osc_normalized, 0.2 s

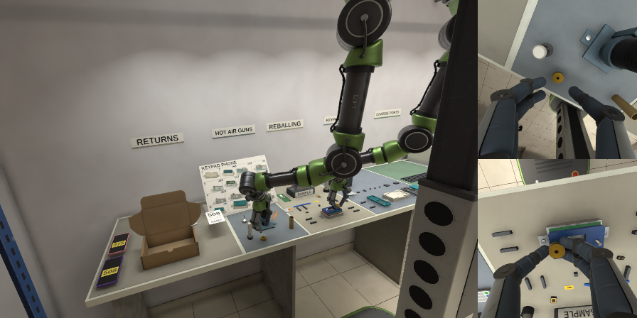R 380 -30 832, 1 1 -100, 6 100 1, 16, tips 0 -20 144, 12 12 146, -12 13 146. L 337 420 857, 0 0 -100, 43 -90 0, 34, tips 0 26 146, 12 -25 147, -12 -25 147. Base. Camera -428 755 1411, 91 -30 -28, -32 -94 -7

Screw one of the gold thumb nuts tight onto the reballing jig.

[0.000, 0.001, -0.001, -0.007, -0.001, -0.601, 0.99, 0.000, 0.000, 0.000, 0.000, 0.000, 0.000, 0.000, 0.000, 0.000, 0.000, 0.002, -0.001, 0.000, 0.000, 0.000, 0.46, 0.000, 0.000, 0.000, 0.000, 0.000, 0.000, 0.000, 0.000, 0.000, 0.000, 0.000, 0.000]
